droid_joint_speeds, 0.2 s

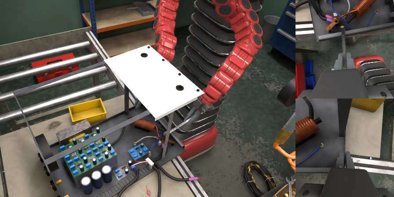R joints -75 7 12 15 -2 -24 65, 470 164 40, 43 -1 -90, 5 -100 4, 4. L joints 43 -5 29 27 72 -23 -31, 332 380 84, 39 -11 -91, -2 -99 11, 9. Torso joints 872. Camera 856 863 916, -37 -59 -72, -87 48 6

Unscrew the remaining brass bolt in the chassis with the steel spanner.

[0.08, -0.06, 0.01, 0.07, 0.12, 0.02, -0.15, 1.00, 0.00, 0.03, -0.01, -0.03, 0.03, -0.03, -0.03, 1.00, 0.000]
